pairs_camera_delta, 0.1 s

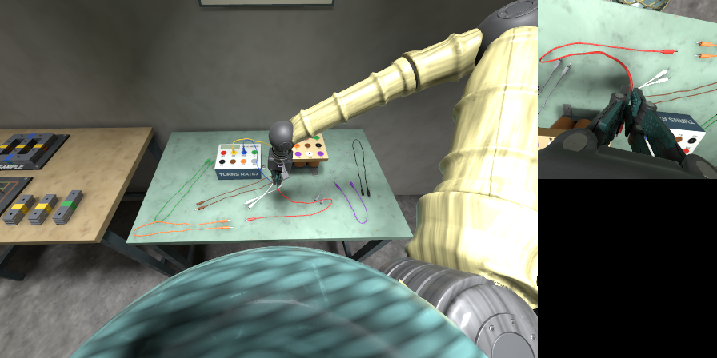R 35 -5 777, -3 52 85, -99 -12 4, 5. Base. Head -16 53. Camera 810, 0 -60 -80

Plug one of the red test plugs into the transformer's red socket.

position x=+21 y=-38 z=+3 rotation rx=+5.5 ry=+11.5 rz=+18.6 grip=-5 | base forward=+0 left=+0 turn_left=+0.0 | head pan=+0.1 tilt=+0.0
